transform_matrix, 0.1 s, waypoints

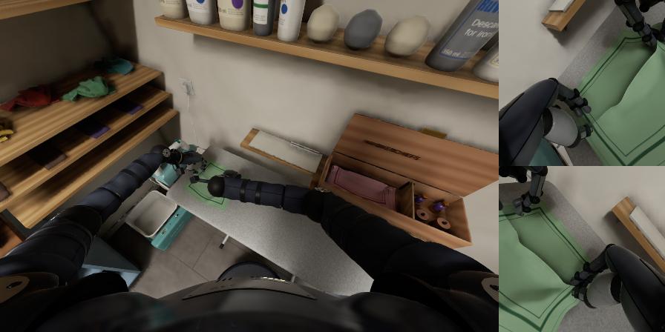R 494 93 924, 0 0 -100, 98 -22 0, 0, tips 15 36 125, 25 49 125, 6 50 126, -10 43 56, -22 42 51. L 585 247 920, 0 0 -100, -66 75 0, 15, tips 15 -32 124, 25 -61 126, 7 -63 126, -10 -40 63, -22 -40 57. Base. Head 0 54. Camera 123 0 1603, 58 0 -81, 0 -100 0
right matrix: 0.220 0.975 -0.001 0.494 0.975 -0.220 0.003 0.093 0.003 -0.002 -1.000 0.924; gripper: 0.000; thumb: 0.015 0.036 0.125; index: 0.025 0.049 0.125; middle: 0.006 0.050 0.126; ring: -0.010 0.043 0.056; little: -0.022 0.042 0.051
left matrix: -0.753 -0.658 -0.003 0.585 -0.658 0.753 0.000 0.247 0.002 0.002 -1.000 0.920; gripper: 0.015; thumb: 0.015 -0.032 0.124; index: 0.025 -0.061 0.126; middle: 0.007 -0.063 0.126; ring: -0.010 -0.040 0.063; little: -0.022 -0.040 0.057
base: 0.000 0.000 0.000
head: 0.000 0.949

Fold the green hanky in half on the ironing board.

right matrix: 0.219 0.976 0.013 0.494 0.976 -0.219 -0.001 0.093 0.001 0.013 -1.000 0.923; thumb: 0.016 0.051 0.120; index: 0.022 0.043 0.123; middle: 0.006 0.044 0.123
left matrix: -0.755 -0.656 0.010 0.585 -0.656 0.754 -0.008 0.247 -0.002 -0.012 -1.000 0.917; gripper: 0.032; thumb: 0.015 -0.022 0.124; index: 0.025 -0.069 0.126; middle: 0.006 -0.071 0.126; ring: -0.010 -0.040 0.065; little: -0.021 -0.040 0.059
head: 0.007 0.944
